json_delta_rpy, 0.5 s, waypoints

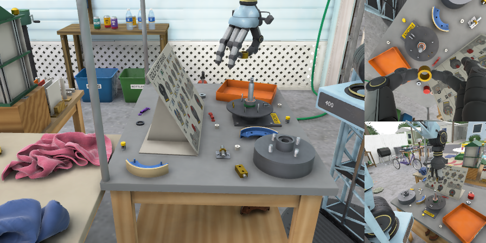R 402 -269 249, 1 -1 -100, 96 27 1, 26, tips 0 -27 157, 30 95 176, 0 22 160, -30 95 176. Base. Camera 1054 708 555, -35 -83 -44, -92 39 -1

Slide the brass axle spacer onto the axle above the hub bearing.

{"arm": {"position": {"x": -25.9, "y": 26.4, "z": -56.0}, "rotation": {"roll": 0.1, "pitch": 0.2, "yaw": 0.8}, "grip": 0.07, "thumb": {"thumb_x": 0.0, "thumb_y": 6.4, "thumb_z": -2.7}, "index": {"index_x": 0.0, "index_y": -0.4, "index_z": 0.2}, "middle": {"middle_x": 0.0, "middle_y": -10.7, "middle_z": -5.4}, "ring": {"ring_x": 0.0, "ring_y": -0.3, "ring_z": 0.1}}}
